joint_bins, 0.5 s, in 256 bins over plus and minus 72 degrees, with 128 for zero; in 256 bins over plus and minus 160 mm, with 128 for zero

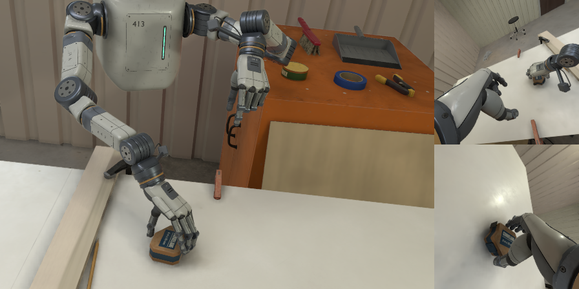R joints 61 14 -54 49 53 -48 -26, 645 -83 57, 22 -15 -96, 69 72 4, 81, tips 15 -1 124, 21 94 126, 4 96 125, -12 96 122, -28 97 106. L joints 83 40 -56 98 67 -82 43, 526 94 305, 3 -19 -98, -98 20 -7, 42, tips 15 -7 125, 15 -85 125, 6 -43 74, -10 -40 67, -21 -39 60. Torso joints 535. Camera 1347 -349 797, -76 38 -53, 37 92 12

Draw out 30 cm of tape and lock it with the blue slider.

127 127 128 124 129 131 125 179 128 131 128 128 122 128 128 123 128 128 127 128 129 115 131 112 127 139 118 148 155 97 100 128 126 128 128 129 128 128 128 128 128 128 127 128 128 128 128
